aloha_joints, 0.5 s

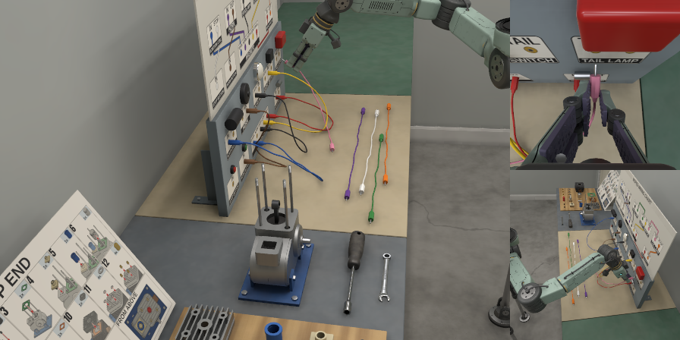R joints 71 96 -76 97 81 -73 29, 838 -192 156, 56 0 -83, -1 -100 0, 11. Torso joints 610. Base. Camera 513 1501 812, 24 -82 -52, -97 -23 -8
[1.234, 1.667, -1.321, 1.699, 1.420, -1.280, 0.506, 0.09, 0.610, 0.000, 0.000, 0.000]

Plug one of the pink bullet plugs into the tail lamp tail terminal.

[1.187, 1.666, -1.324, 1.630, 1.415, -1.279, 0.481, 0.00, 0.610, 0.000, 0.000, 0.000]
